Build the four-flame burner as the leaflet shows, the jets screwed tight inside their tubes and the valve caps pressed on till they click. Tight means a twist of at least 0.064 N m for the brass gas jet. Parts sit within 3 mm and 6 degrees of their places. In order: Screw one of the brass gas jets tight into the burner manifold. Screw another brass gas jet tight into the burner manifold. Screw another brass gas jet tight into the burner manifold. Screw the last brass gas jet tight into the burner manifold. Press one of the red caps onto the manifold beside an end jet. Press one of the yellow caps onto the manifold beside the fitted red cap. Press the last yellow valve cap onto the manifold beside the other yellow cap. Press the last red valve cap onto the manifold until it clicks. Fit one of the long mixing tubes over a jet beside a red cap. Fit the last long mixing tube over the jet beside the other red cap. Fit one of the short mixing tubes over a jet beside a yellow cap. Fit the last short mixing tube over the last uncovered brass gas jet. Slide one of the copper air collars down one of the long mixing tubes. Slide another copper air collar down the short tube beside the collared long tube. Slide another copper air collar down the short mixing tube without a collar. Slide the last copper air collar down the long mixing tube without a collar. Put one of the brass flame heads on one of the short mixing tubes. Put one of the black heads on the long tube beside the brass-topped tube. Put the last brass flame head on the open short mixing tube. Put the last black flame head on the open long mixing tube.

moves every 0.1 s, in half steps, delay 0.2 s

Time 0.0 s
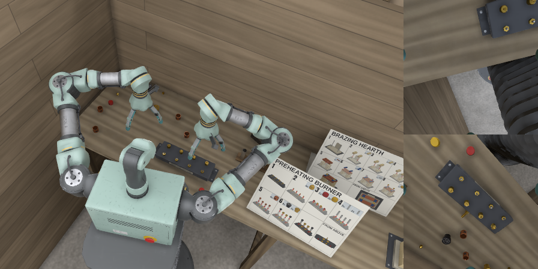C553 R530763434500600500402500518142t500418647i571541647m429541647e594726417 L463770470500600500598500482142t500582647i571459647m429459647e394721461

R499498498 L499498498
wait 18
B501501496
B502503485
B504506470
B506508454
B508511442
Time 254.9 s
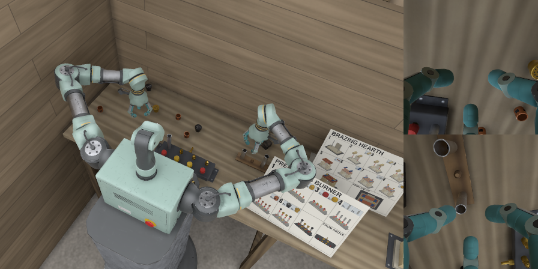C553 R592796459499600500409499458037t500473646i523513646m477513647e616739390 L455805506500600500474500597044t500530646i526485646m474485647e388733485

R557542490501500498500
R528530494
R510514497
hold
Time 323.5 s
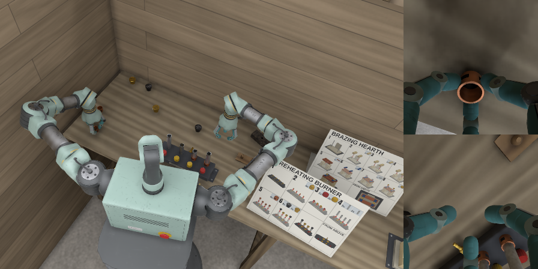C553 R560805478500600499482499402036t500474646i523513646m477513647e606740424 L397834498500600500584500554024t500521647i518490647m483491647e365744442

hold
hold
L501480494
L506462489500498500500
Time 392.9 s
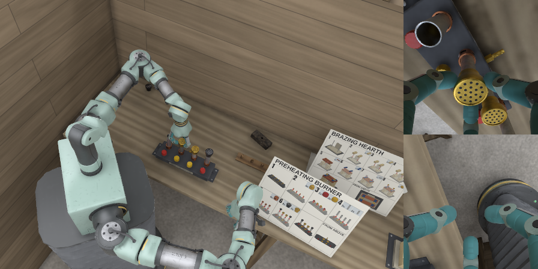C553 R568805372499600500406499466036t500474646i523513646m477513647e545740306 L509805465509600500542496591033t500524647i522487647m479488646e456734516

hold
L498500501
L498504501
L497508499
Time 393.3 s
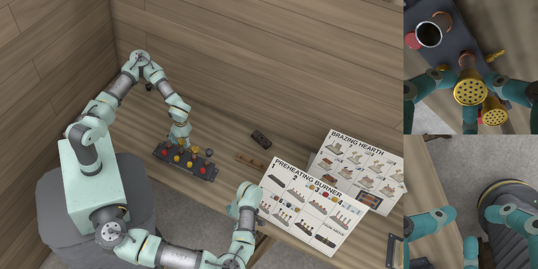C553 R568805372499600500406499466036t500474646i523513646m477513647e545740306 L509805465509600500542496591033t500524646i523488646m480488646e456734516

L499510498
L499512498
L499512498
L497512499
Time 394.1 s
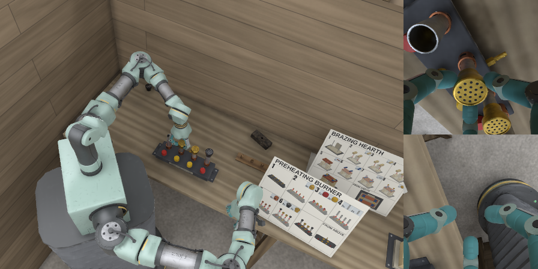C553 R568805372499600500406499466036t500474646i523513646m477513647e545740306 L509809465509600500542496591033t500524646i523488646m480488646e457736516

Lt500498499i497502499m503501499
Lt500501500i501500500m500499500
L497498499t500502500i502499500m498499500
Lt500503500i503499500m497498500
Lt500504500i504498500m497498500
Lt500504500i503498500m496498500
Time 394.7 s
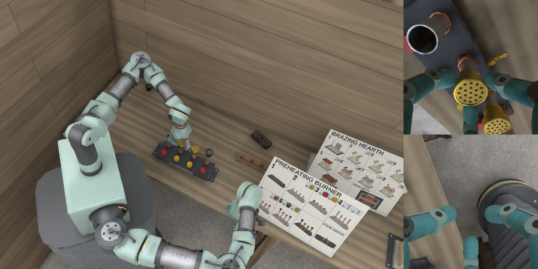C553 R568805372499600500406499466036t500474646i523513646m477513647e545740306 L509809465509600500542496591037t500526647i524487646m478487647e457736516

hold
hold
hold
hold
L497480499
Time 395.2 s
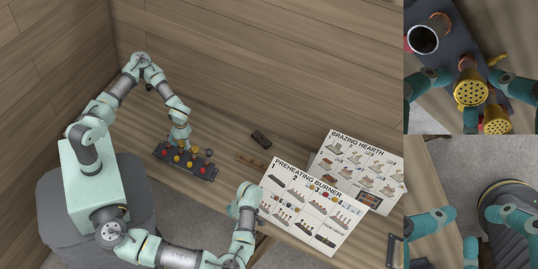C553 R568805372499600500406499466036t500474646i523513646m477513647e545740306 L509809465509600500542496591045t500531647i527485646m474485647e457736516

L499464503t500504500i503498500m496498500
L506456521500494500500
L514464546500488500500
L518476581500480500500
L519484609500476500500
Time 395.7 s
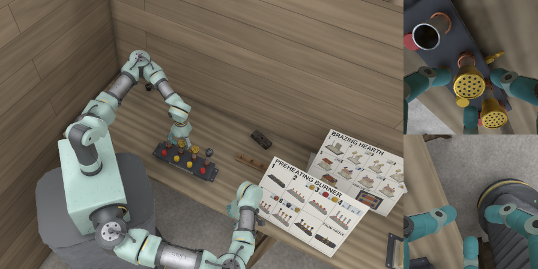C553 R568805372499600500406499466036t500474646i523513646m477513647e545740306 L509805466509600500542496591051t500534647i529483646m471483647e456734516

L510490625500472500500
L500494632501470502500e447498517
L487500633501470502500
L480502631501470502500
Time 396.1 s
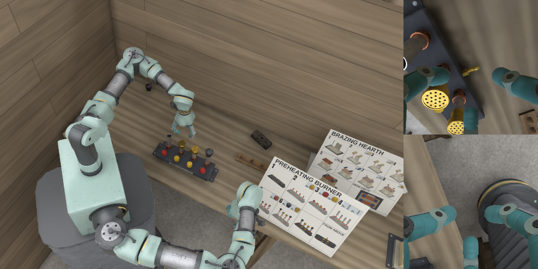C553 R568805372499600500406499466036t500474646i523513646m477513647e545740306 L512802479509600501532497595053t500535647i530483646m470483647e448733519

L473508630502470499500
L466510628502470499500
L459514627503468501500
L454516625503468501500
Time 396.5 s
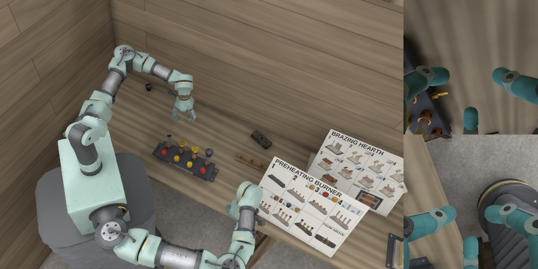C553 R568805372499600500406499466036t500474646i523513646m477513647e545740306 L510803504508600502513497599053t500535647i530483646m470483647e438734522

L448516621503470501500
L443518619502470499500
L437520614502470499500
L433522612502470499500
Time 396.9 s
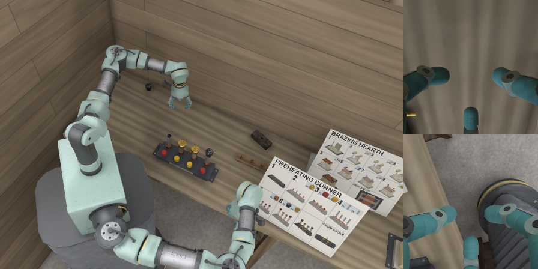C553 R568805373499600500406499466036t500474646i523513646m477513647e545740306 L503806526507600504494497600053t500535647i530483646m470483647e429737524

L427524607502470499500
L424524605502470499500e468510500
L417526599503470501500
L411528595503470501500
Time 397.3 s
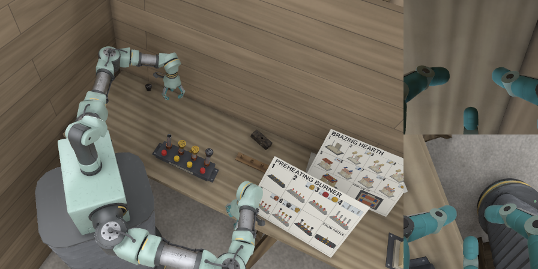C553 R568805373499600500406499466036t500474646i523513646m477513647e545740306 L494809543506600505479497598053t500535647i530483646m470483647e421740524

L406528588502470499500
L401530581502468499500
L399530569502470499500
L400528558502472499500
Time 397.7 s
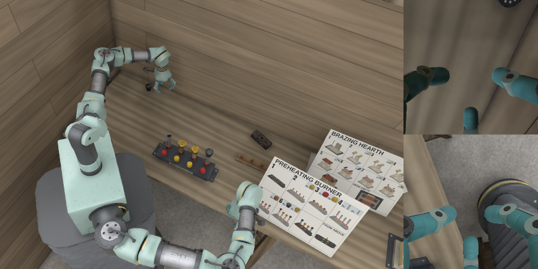C553 R568805373499600500406499466036t500474646i523513646m477513647e545740306 L480814560505600506463496593053t500535647i530483646m470483647e414743524

L415522541502478499500
L436514524502484499500
L463506511
hold
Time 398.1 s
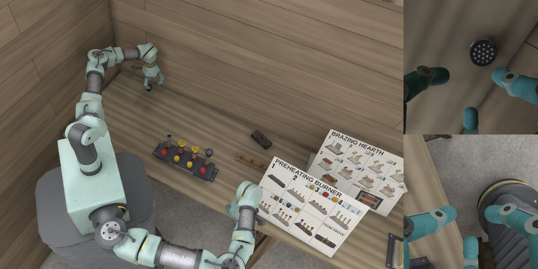C553 R568805373500600500406499466036t500474646i523513646m477513647e545740306 L464820572505600507447496585053t500535647i530483646m470483647e407745524

L495498498
hold
hold
hold
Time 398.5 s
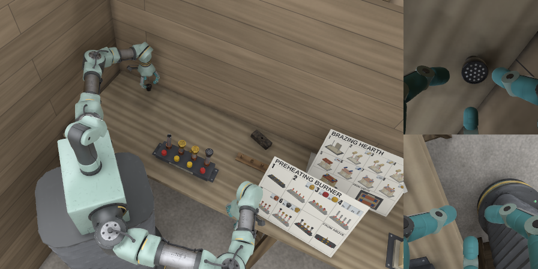C553 R568805373499600500406499466036t500474646i523513646m477513647e545740306 L457822575504600508443496582053t500535647i530483646m470483647e404746523

hold
hold
hold
L500494496
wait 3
L499508503t500497500i498501500m503501500
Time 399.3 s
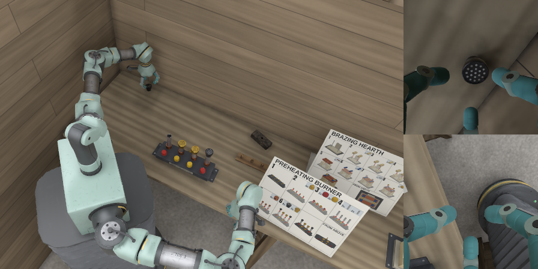C553 R568805373499600500406499466036t500474646i523513646m477513647e545740306 L457822575504600508443495582053t500535647i530483646m470483647e404746523

L497520510t500496499i496502499m505502499
L498536512t500498500i498501500m502501500
L498544512t500497499i496502499m504503499
L498544505t500500501i500500501m499500500
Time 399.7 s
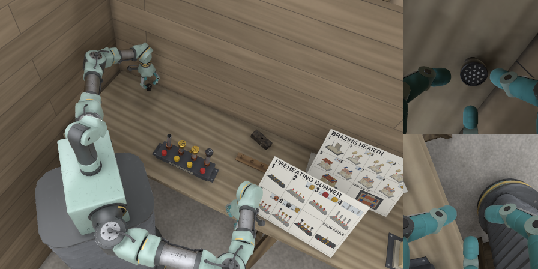C553 R568805373500600500406499466036t500474646i523513646m477513647e545740306 L457824576504600508443496582047t500532646i528484646m473484646e405746523

L498536501
L499520498
hold
hold
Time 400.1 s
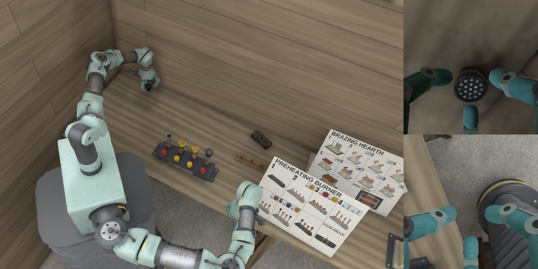C553 R568805373499600500406499466036t500474646i523513646m477513647e545740306 L457831577504600508443495582047t500532647i527484647m473484646e409748524

L498496496t500495500i496503500m503502501
Lt500494500i495503500
Lt500494499i495503499m504502500
Lt500494500i495503500m505503500
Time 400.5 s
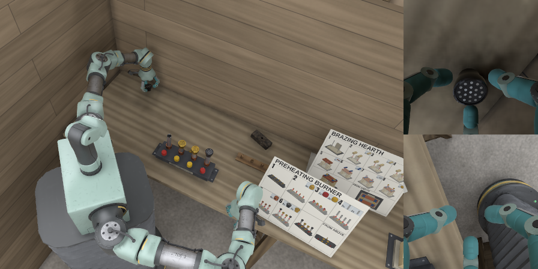C553 R568805373499600500406499466036t500474646i523513646m477513647e545740306 L457832577504600508443496582046t500530647i527485647m473484646e409749524

Lt500494500i495503500m505503500
Lt500500499i500500499m505503500
Lt500496498i495503498m504502498
Lt500492496i490506495m509505495
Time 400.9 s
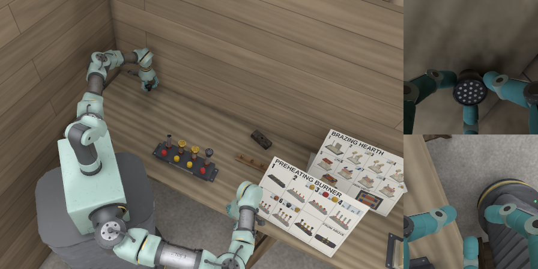C553 R568805373499600500406499466036t500474646i523513646m477513647e545740306 L457832577504600508443495582035t500524648i522487648m477487647e409749524

Lt500490496i488507495m509505495
Lt500491497
Li490506496
Li490507496
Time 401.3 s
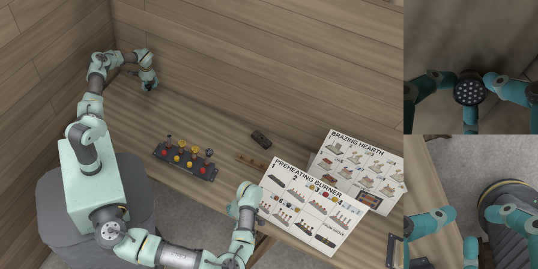C553 R568805373499600500406499466036t500474646i523513646m477513647e545740306 L457832577504600508443496582033t500524646i522487646m479488646e409749524

Lt500492497
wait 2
L501480497
L506462493
L529446482500506500500
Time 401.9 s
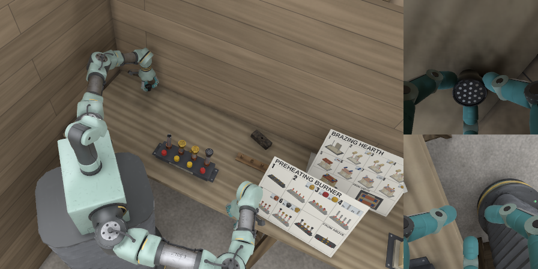C553 R568805373499600500406499466036t500474646i523513646m477513647e545740306 L457832577504600508443495582033t500523646i522487647m479487646e409749524

L554440467500514500500
L578436449500522500500
Re500502506 L590432435501524502500i489507495m509506496e536472503
L591430422501526502500t500490496i488508494m511507495
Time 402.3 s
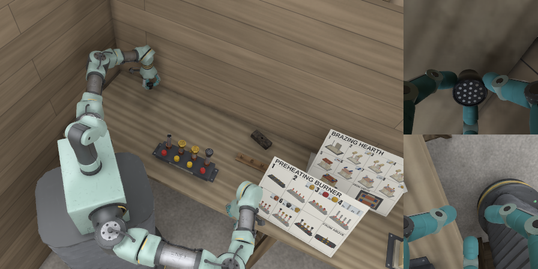C553 R568805373500600500406499466036t500474646i523513646m477513647e545740306 L461826575505600508445496584033t500523646i522487647m479487646e409747524

L587430412498526501500t500489496i486509494m512507495
L577432404498528501500m513507495
L572434397498526501500i486509494
L566438391500526500500
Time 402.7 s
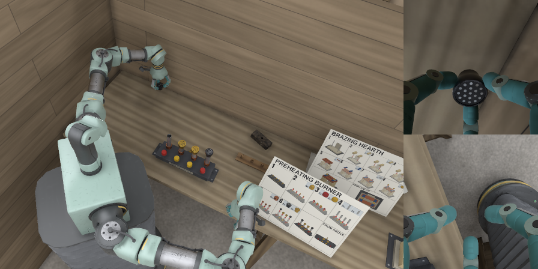C553 R569805373499600500406499466036t500474646i523513646m477513647e545740306 L476815564505600508458495591032t500523646i521487646m479488646e413742524

L562440386500526500500i486510493
L556444382500528500500
L552446377498528501500
L544452374498526501500e540470497
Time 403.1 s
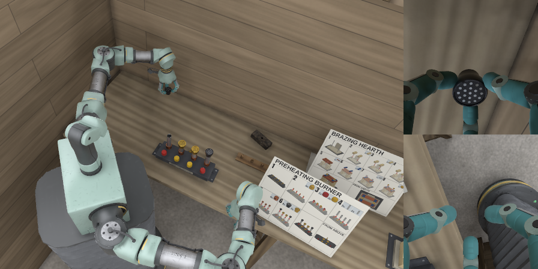C553 R568805373499600500406499466036t500474646i523513646m477513647e545740306 L488805546506600507472495596032t500523646i522488646m479488646e416739524

L538454370497526499500
L531458369499526498500
L523462365499528498500
L516466364500528500500
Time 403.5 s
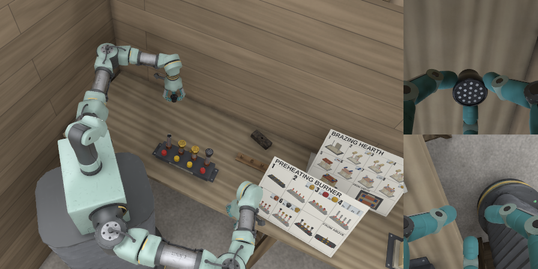C553 R568805373499600500406499466036t500474646i523513646m477513647e545740306 L496798529507600506486495599032t500523647i522488646m479488646e422735524

L508472361500526500500
L497480361498526501500
L486486361498526501500
L474496368498526501500e547484489
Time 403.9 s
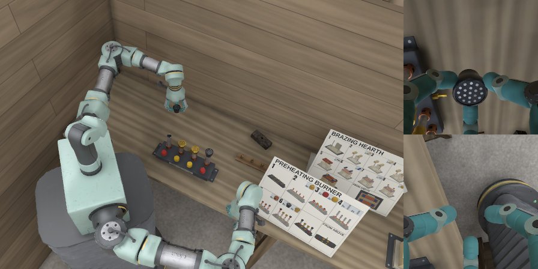C553 R568805373499600500406499466036t500474646i523513646m477513647e545740306 L500791504508600505504495600032t500523647i522488646m479488646e428731523

L467502377499524498500m512508494
L464506402499520498500
L469506429499516498500
L480504461
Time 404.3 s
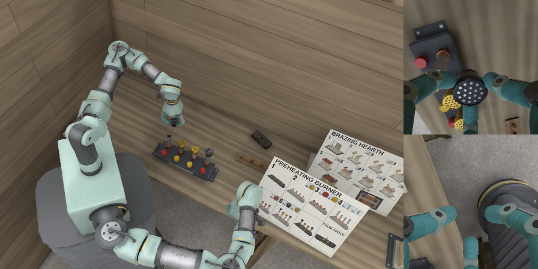C553 R568805372499600500406499466036t500474646i523513646m477513647e545740306 L497791481509600504518495598032t500523647i522488646m479488646e436728521

L489502483t500490496i488508494m509506496
Lt500492497i490507496m507505497
hold
hold
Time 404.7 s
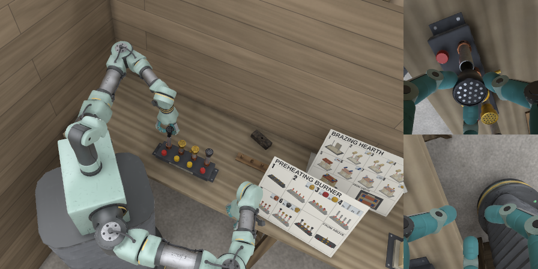C553 R568805372499600500406499466036t500474646i523513646m477513647e545740306 L493792472510599503525495597032t500524647i522488646m479488646e439728521

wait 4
L497498499
hold
hold
L498508501501500502500
L496520502500500504500
L496528502
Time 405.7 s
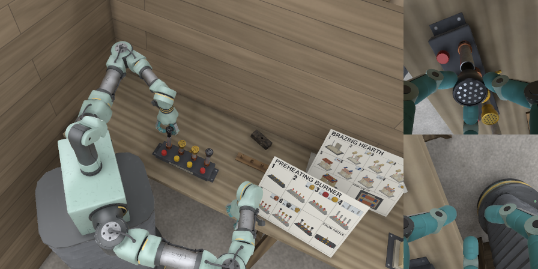C553 R568805372499600500406499466036t500474646i523513646m477513647e545740306 L493792472510600503525495597033t500524647i522488647m479488646e438729521

L496528500
L497518499
hold
hold
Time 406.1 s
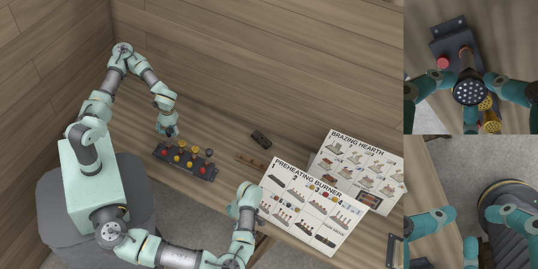C553 R568805372499600500406499466036t500474646i523513646m477513647e545740306 L493796473507600502525496597033t500524647i522488647m479488646e439731521

hold
L499498498
L499500498
L499504498
L499506498t501491497i489507495m507505498
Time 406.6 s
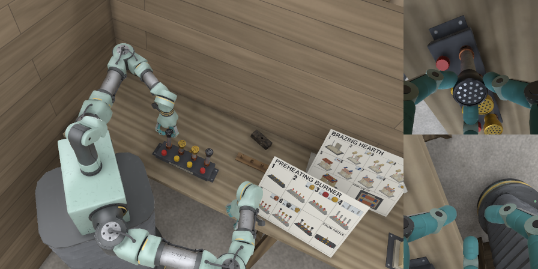C553 R568805372499600500406499466036t500474646i523513646m477513647e545740306 L493798473508600502525496597033t500524647i522488647m479488646e439731521

L499508498
L497510499
L497512499
L497512499
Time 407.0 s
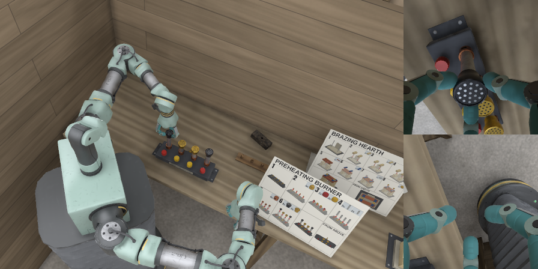C553 R568805372499600500406499466036t500474646i523513646m477513647e545740306 L493799473507600502525496597033t500523647i521487646m478488647e439732521

L498510496
L498506496
hold
L497500499t501491496i489509495m509505496
